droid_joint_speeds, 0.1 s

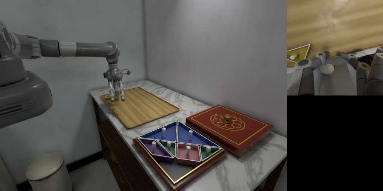R joints -74 95 -83 95 62 101 69, 573 244 893, -2 -3 -100, -53 -85 4, 31, tips 0 -28 176, 30 122 160, 0 26 178, -30 124 157. Torso joints 867. Camera 86 -511 1241, 64 67 -38, 70 -71 -5

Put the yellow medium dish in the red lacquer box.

[0.06, 0.10, -0.16, -0.66, -0.02, 0.15, 0.54, 0.79, 0.000, 0.000, 0.000, 0.000, 0.000, 0.000, 0.000, 0.000, 0.000, 0.000, 0.000, 0.000, 0.004]
